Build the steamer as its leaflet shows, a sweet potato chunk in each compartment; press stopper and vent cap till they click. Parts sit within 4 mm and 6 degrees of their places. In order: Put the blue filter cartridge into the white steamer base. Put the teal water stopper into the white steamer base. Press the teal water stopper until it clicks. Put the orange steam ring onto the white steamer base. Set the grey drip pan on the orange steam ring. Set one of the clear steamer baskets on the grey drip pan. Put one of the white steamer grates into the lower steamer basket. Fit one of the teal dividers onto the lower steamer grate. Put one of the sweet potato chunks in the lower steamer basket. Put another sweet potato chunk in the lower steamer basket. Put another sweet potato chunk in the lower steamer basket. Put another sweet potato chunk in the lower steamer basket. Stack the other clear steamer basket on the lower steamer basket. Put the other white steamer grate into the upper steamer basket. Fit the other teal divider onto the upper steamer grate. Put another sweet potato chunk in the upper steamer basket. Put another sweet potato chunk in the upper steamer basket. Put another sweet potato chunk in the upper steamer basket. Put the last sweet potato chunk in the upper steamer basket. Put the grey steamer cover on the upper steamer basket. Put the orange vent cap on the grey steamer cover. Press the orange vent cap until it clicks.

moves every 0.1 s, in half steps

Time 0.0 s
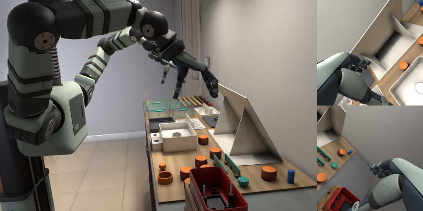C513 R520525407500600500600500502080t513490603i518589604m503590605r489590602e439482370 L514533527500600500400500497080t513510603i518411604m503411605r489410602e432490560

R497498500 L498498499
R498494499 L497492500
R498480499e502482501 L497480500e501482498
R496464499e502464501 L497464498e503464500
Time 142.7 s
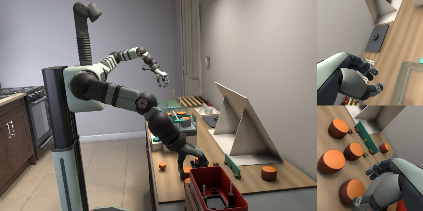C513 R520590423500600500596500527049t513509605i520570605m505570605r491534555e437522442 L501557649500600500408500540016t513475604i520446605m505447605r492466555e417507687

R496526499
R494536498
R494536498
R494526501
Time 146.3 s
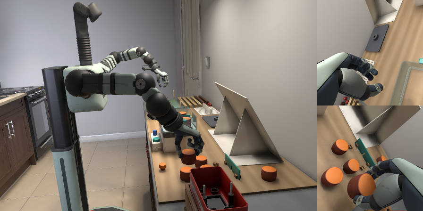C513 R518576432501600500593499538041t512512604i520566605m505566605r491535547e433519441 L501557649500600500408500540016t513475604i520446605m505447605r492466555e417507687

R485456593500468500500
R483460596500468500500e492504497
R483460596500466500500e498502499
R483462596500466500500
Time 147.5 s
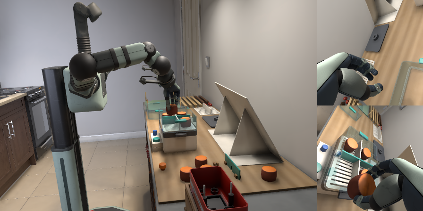C513 R508554495503600499539500592041t512512604i520566605m505566605r491535547e437506445 L501557649500600500408500540016t513475604i520446605m505447605r492466555e417507687

R484510592500468500500
R488528568501476498500
R494542533501488498500
R497538508
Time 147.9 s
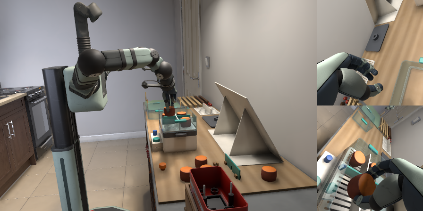C513 R506561508503600499525501597041t512512604i520566605m505566605r491535547e442504449 L501557649500600500408500540016t513475604i520446605m505447605r492466555e417507687

R497518498
hold
hold
hold
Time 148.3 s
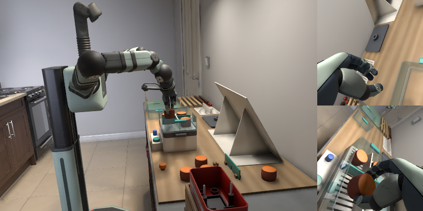C513 R506562507503600499525500597041t512512604i520566605m505566605r491535547e442505448 L501557649500600500408500540016t513475604i520446605m505447605r492466555e417507687

R499512502
R499528502
R497536500
R498536499501500498500
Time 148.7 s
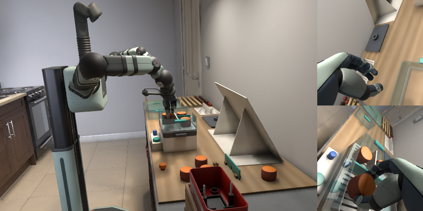C513 R506569508503600499525500597041t512512604i520566605m505566605r491535547e443506448 L501557649500600500408500540016t513475604i520446605m505447605r492466555e417507687

R497534500
R497530500
R496518499
hold
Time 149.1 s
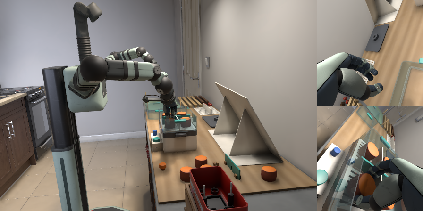C513 R506574508504600500525499597041t512512604i520566605m505566605r491535547e444509448 L501557649500600500408500540016t513475604i520446605m505447605r492466555e417507687

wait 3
R498500499
hold
hold
R498500499t501509499i500495500m500495499r500501500 L490506507500510500500t500503500i500497500m500497500
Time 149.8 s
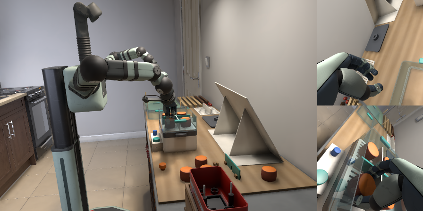C513 R506574508504600500525499597041t512512604i520566605m505566605r491535547e444509448 L501557649500600500409500541016t513475604i520446605m505447605r492466555e417507687

Rt500503500i500498500m500498500r500501500 L484516516500520500500
Rt500499500i500501500m500501500r500499500 L478522524500526500500
Rr500499500 L475526529500530500500
Rt500499500i500501500m500501500 L473528530500532500500
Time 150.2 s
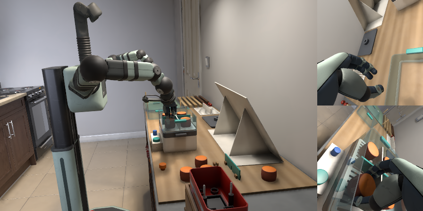C513 R506574508504600500525499597044t512510604i520567605m505567605r491535547e444509448 L496562655500600500419500559022t512478604i520443605m505444605r492466555e413513689

Ri500501500m500501500 L473528530500534500500
Rt500498500i500503500m500503500 L472528529500534500500
Rt500498500 L472528529500534500500
Ri500501500 L472526529500532500500
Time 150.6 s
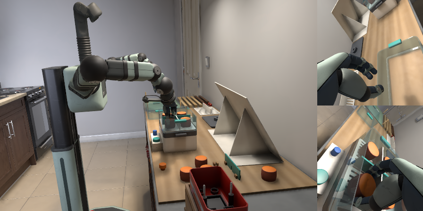C513 R506574508504600500525499597049t512508604i520570605m505570605r491535547e444509448 L490569662500600500437500578022t512478604i520443605m505444605r492466555e411516690

R498494499r500499504 L471528531500532500500
R497470500r500500505 L471528531500534500500
R497446510500498500500r500500506 L473528530500534500500
R497446545500496500500t501500500r500499505 L473528530501534498500
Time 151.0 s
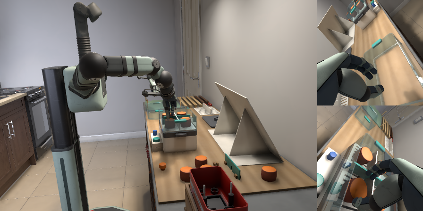C513 R506567510504600500524499597049t512508604i520570605m505570605r491535553e443507448 L484576668500600499459501591022t512478604i520443605m505444605r492466555e412517690

R497458579500494500500 L473528530502534501500
R496474598500492503500 L473528530502534501500
R499484605500490503500r500500501e556472550 L475528529500532500500
R497490604500490500500 L479522522500526500500
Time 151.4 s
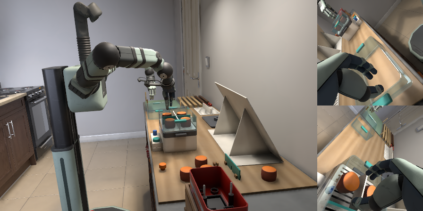C513 R505562532502600499518500598049t513508604i520570605m505570605r491534555e453499457 L478582675500600499483501599022t512478604i520443605m505444605r492466555e417513688

R497492604501492498500 L484514516500518500500
R497496601503492500500 L488506506500510500500
R496500603502490501500
R496510603502492501500
